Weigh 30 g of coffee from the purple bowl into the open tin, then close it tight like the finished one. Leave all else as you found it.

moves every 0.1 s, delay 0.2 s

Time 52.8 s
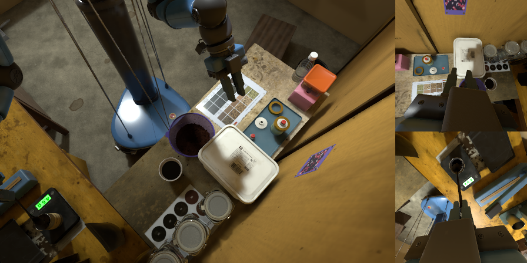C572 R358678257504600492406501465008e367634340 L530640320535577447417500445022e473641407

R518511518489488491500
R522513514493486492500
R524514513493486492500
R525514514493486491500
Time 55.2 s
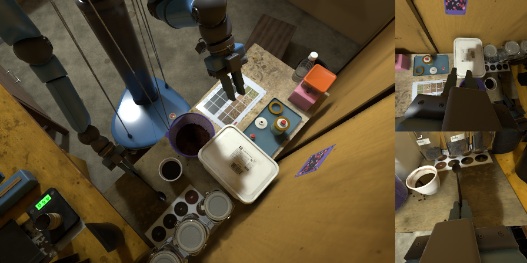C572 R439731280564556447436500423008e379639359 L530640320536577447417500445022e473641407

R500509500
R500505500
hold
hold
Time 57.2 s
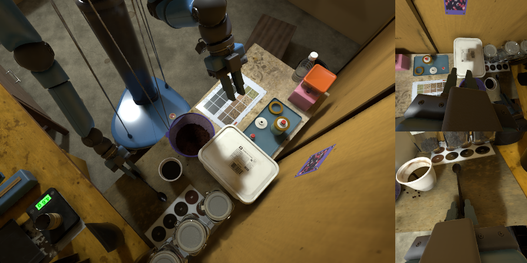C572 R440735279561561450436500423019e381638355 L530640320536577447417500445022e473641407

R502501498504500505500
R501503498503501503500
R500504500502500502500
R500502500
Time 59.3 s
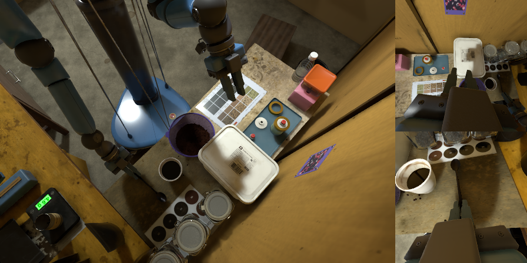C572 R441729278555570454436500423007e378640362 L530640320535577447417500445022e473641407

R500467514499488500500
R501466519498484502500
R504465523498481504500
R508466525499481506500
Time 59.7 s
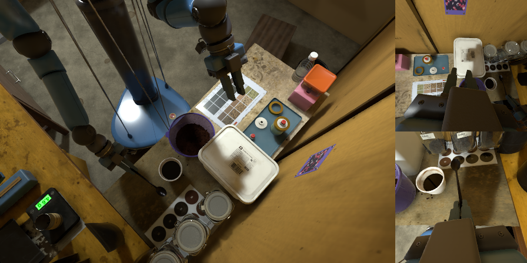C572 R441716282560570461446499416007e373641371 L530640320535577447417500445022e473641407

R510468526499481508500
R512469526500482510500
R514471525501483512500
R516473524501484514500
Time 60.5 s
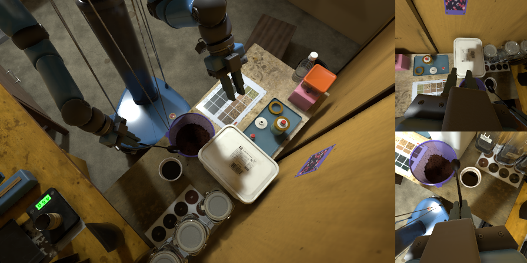C572 R451690304547588491497491400007e374641371 L530640320536577447417500445022e473641407

R524482519504487515500
R521485517503489513500
R517489512502492509500
R509494507502496505500
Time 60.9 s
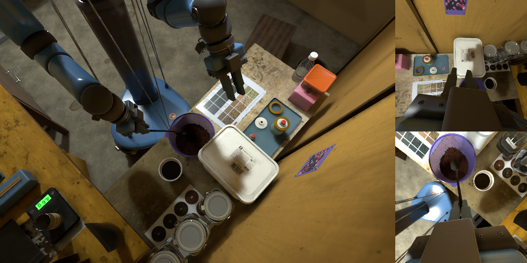C572 R460681313527596502518497402007e386639362 L530640320536577447417500445022e473641407

hold
hold
hold
hold
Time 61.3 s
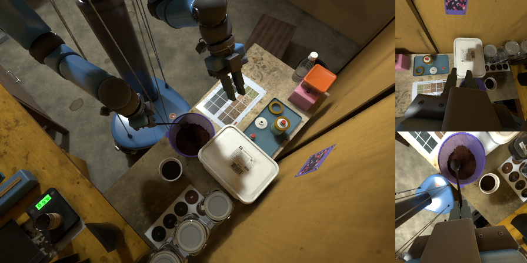C572 R464679315520598505523500403007e390638360 L530640320535577447417500445022e473641407

hold
R499501499498500508500
R499503499496499518500
R505514501495499523500
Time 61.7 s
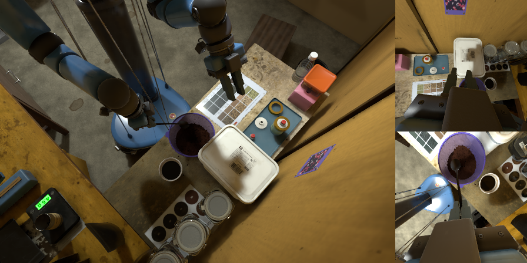C572 R463679315518598505523500403007e391637359 L530640320536577447417500445022e473641407

R511527502494500525500
R515534503494500521500
R516537504496500515500
R514537504499500504500
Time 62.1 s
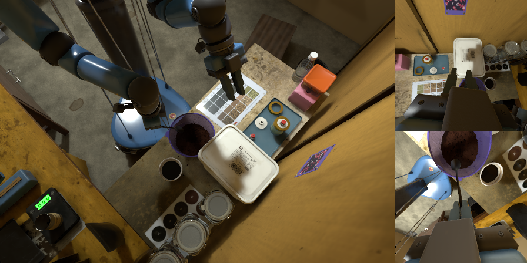C572 R466687315484599496523500403007e408631355 L530640320536577447417500445022e473641407

R513535504502500492500
R513532504504500481500
R513528504506500475500
R509521503507500472500
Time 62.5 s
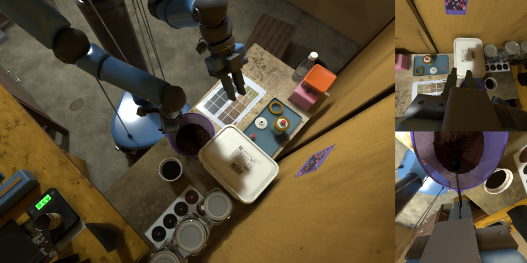C572 R473703317483598496523500403007e411629354 L531640320535577447417500445022e473641407

R505514502506500472500
R499506500506500472500
R494498499507500472500
R490494498507500472500
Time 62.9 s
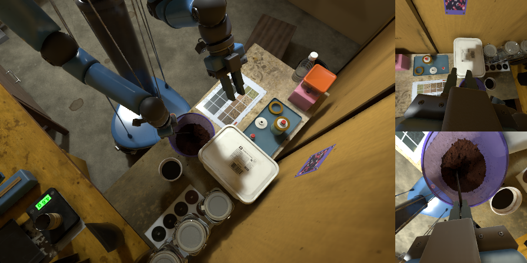C572 R477712318523597506524500403007e396636357 L530640320535577447417500445022e473641407

R487494497506500473500
R486493497505501476500
R486491497504501481500
R491493498503500489500
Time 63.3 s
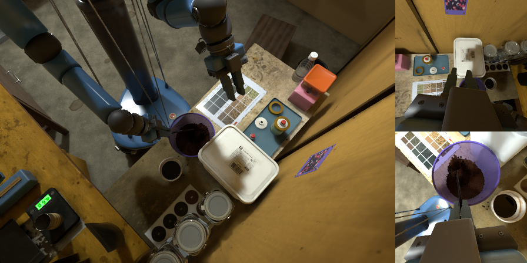C572 R471709317563577515523500403007e382639363 L530640320535577447417500445022e473641407

R497497499
hold
R501500500500500500500
hold
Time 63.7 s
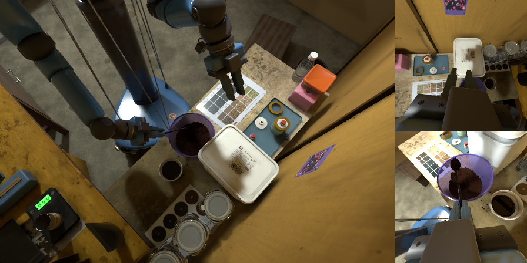C572 R469707316570570517523500403007e380640364 L530640320536577447417500445022e473641407

hold
hold
hold
hold
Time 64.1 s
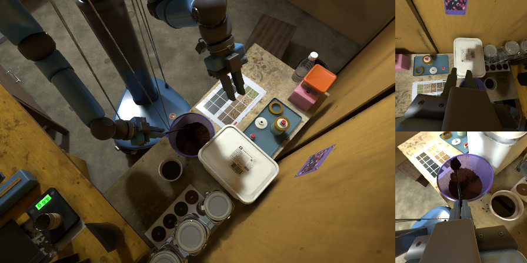C572 R469707316570570517523500403007e380640364 L530640320536577447417500445022e473641407

R495498497500502500500
R489496494500503500500
R485495490500505499500
R483494486500507499500
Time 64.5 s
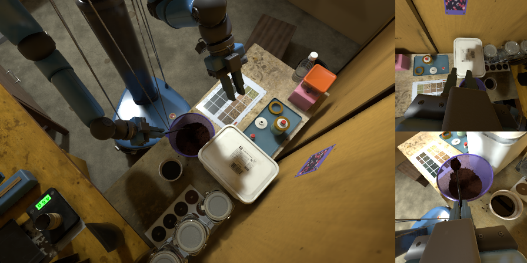C572 R467707315570570516521500402007e378640365 L530640320535577447417500445022e473641407

R478493483500509500500
R474493481500510500500
R468494480500511500500
R462495480500513500500
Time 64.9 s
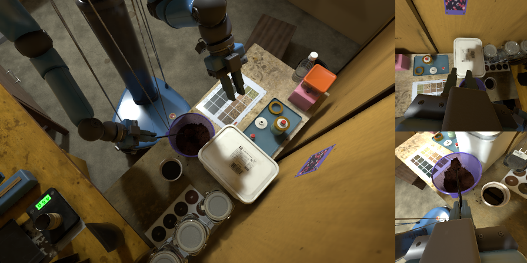C572 R457703307572569506508500400007e375640369 L530640320535577447417500445022e473641407

R455495479500515500500
R450496478499516501500
R447497477499517501500
R445498478500519500500
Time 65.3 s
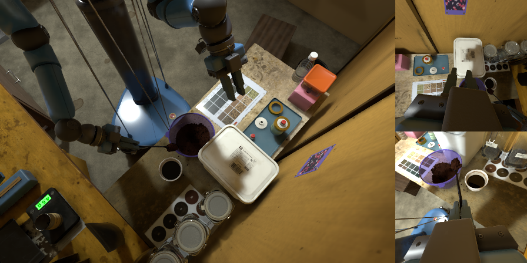C572 R441702299572569493490500401007e371641377 L530640320535577447417500445022e473641407

R445499478500519500500
R445500478500519500500
R446501480500519501500
R446502481500518501500
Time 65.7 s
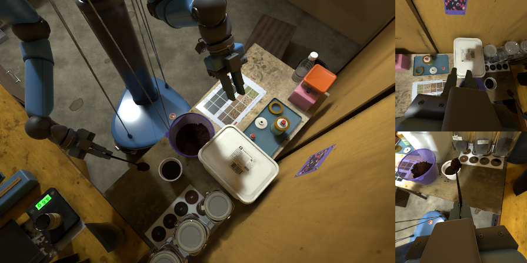C572 R417701289567569473463500407007e372640383 L530640320535577447417500445022e473641407

R448503482500518500500
R452503483500517500500
R456504486500516501500
R460505489500514501500
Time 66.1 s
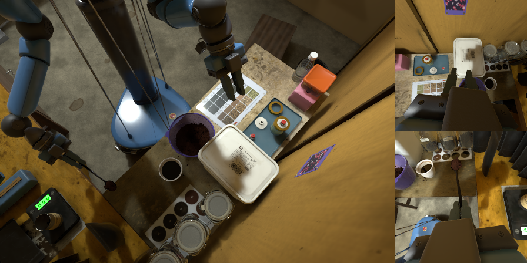C572 R394702281558569456439501421007e374640383 L530640320535577447417500445022e473641407

R465506493500512500500
R469506495500511500500
R474506498500509501500
R479506499500508501500
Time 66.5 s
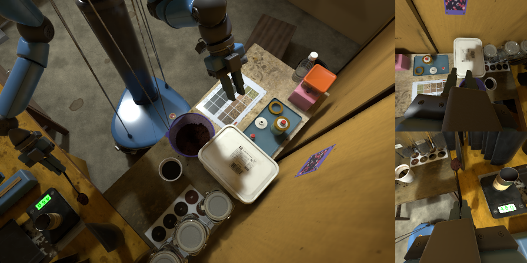C572 R377704277548569446425501434007e375640381 L530640320535577447417500445022e473641407

R484504500500506500500
R489503500500504500500
R494502500
hold
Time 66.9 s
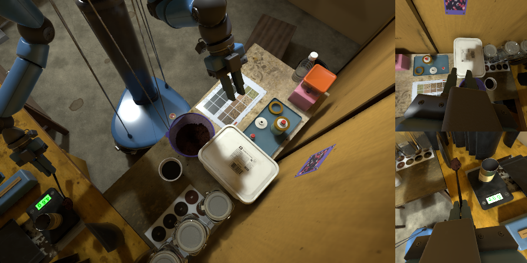C572 R368706277541569441418500443007e375640380 L530640320535577447417500445022e473641407

R500499500
hold
hold
hold
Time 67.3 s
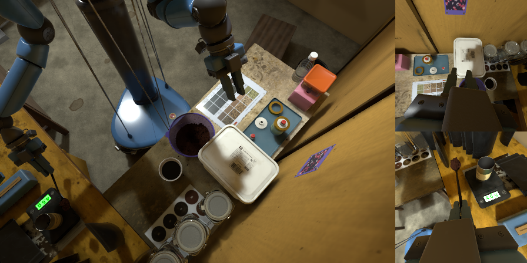C572 R367706277541569441417500444007e375640380 L530640320536577447417500445022e473641407

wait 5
R497500498500503500500
R494501496500506500500
R491501495500509500500
R488501493500512500500
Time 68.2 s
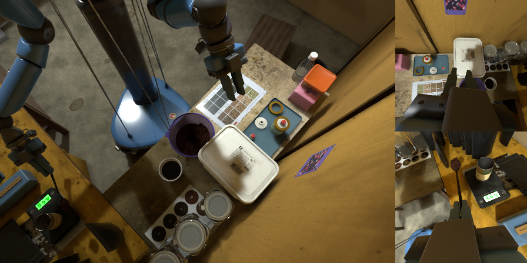C572 R366706276539570439416500446007e375640380 L530640320536577447417500445022e473641407

R486501490499514500500
R487502489499515500500
R489501490500513500500
R491500491501510501500
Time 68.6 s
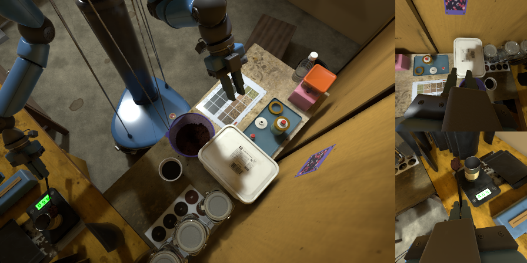C572 R361707272527569433407500463007e375640381 L530640320536577447417500445022e473641407

R494495494505507502500
R497490497509503502500
R499486498513501503500
R500484498516500504500
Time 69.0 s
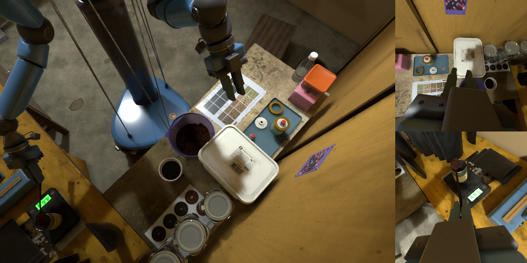C572 R358706269516573434403500476007e374640380 L530640320536577447417500445022e473641407

R500480496520500505500
R501476493523500505500
R502475489525500505500
R503476486526500506500
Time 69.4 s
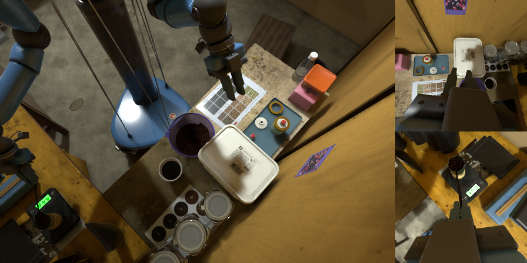C572 R358698268511589455403500476007e371640369 L530640321536577447417500445022e473641407

R504476483526500506500
R505477481526500506500
R506479478525500505500
R506482477524500505500
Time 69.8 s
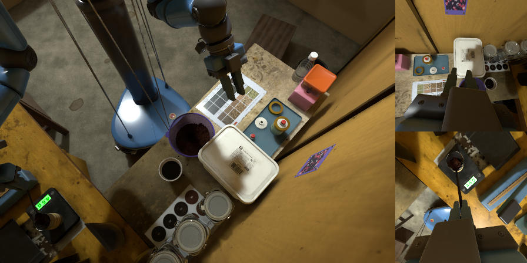C572 R359688261501600492403500477007e368635341 L530640320536577447417500445022e473641407

R505486479520500505500
R504490484515499504500
R502494492508499502500
R500498499501500500500
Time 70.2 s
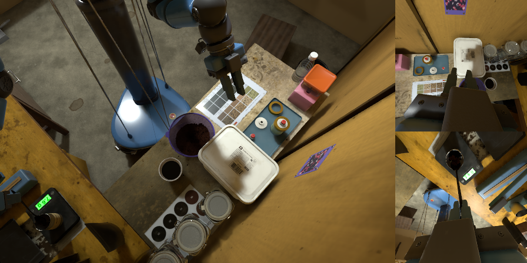C572 R361681252494597525403500477007e369619315 L530640320536577447417500445022e473641407

R499500509493500498500
R497500516487500496500
R496500520483500496500
R498501522481499495500
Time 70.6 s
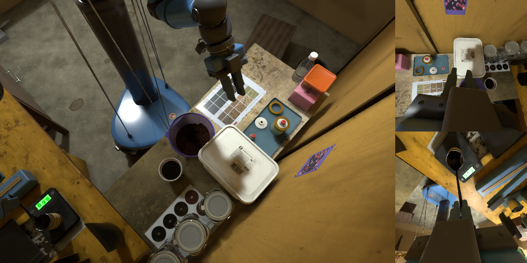C572 R362680252494597523403500476007e369624322 L530640320535577447417500445022e473641407

R507502524484497496500
R518501524491494498500
R529500525496491499500
R538500528498489499500
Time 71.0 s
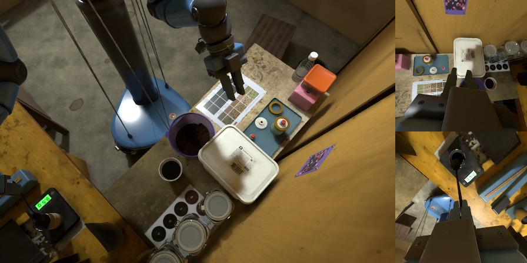C572 R363680262500600498404500473008e370636344 L530640321536577447417500445022e473641407

R545500532498487498500
R549499535498485498500
R551499536498484498500
R553499535498484498500
